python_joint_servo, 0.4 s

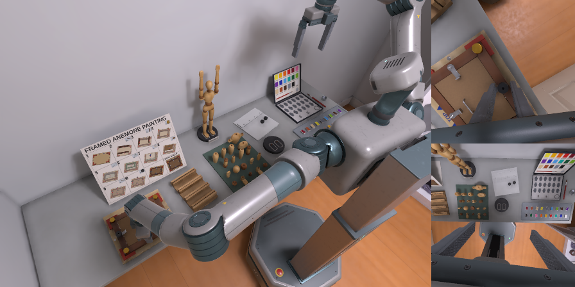R joints 138 18 -93 94 -43 99 -102, 442 -22 601, 0 0 -100, 0 -100 0, 128. L joints 71 106 -106 88 98 -56 -129, 234 795 51, 0 -1 -100, -96 29 0, 34. Torso joints 690. Base. Camera -229 780 1132, 56 -33 -76, -46 -89 5
right.servo_j([2.410, 0.318, -1.617, 1.633, -0.756, 1.728, -1.778])
right.gripper.move(0.128)
left.servo_j([1.244, 1.856, -1.851, 1.531, 1.711, -0.984, -2.245])
left.gripper.move(0.034)
torso.move(0.690)
base.move(0.000, 0.000, 0.000)

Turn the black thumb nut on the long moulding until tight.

right.servo_j([2.409, 0.319, -1.618, 1.635, -0.757, 1.726, -1.777])
left.servo_j([1.195, 1.854, -1.824, 1.535, 1.724, -0.960, -1.162])
